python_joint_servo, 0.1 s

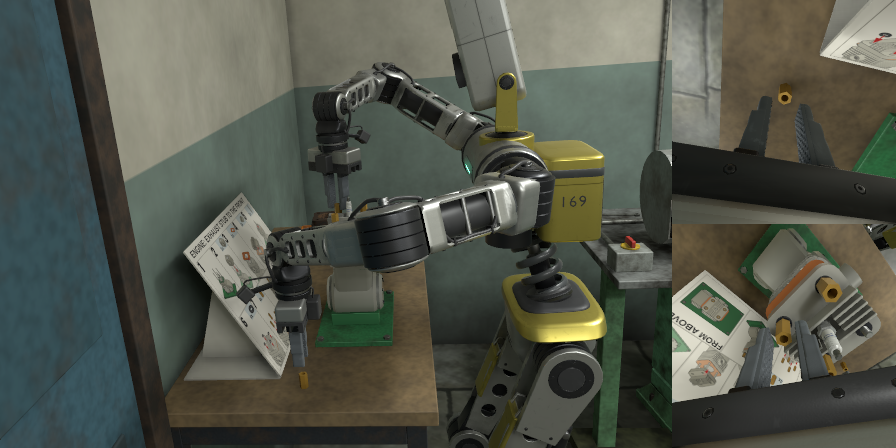R joints 124 28 -106 105 -60 84 15, 386 -76 265, 0 0 -100, -83 55 0, 23. L joints 96 49 -110 103 90 -74 52, 441 229 67, 0 0 -100, -1 -100 0, 25. Torso joints 429. Base. Camera 234 1195 616, 12 -95 -30, -99 -10 -8
right.servo_j([2.171, 0.483, -1.845, 1.828, -1.051, 1.472, 0.257])
right.gripper.move(0.023)
left.servo_j([1.670, 0.861, -1.926, 1.793, 1.573, -1.290, 0.911])
left.gripper.move(0.025)
torso.move(0.429)
base.move(0.000, 0.000, 0.000)

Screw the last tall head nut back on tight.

right.servo_j([2.106, 0.499, -1.767, 1.830, -1.098, 1.524, -0.212])
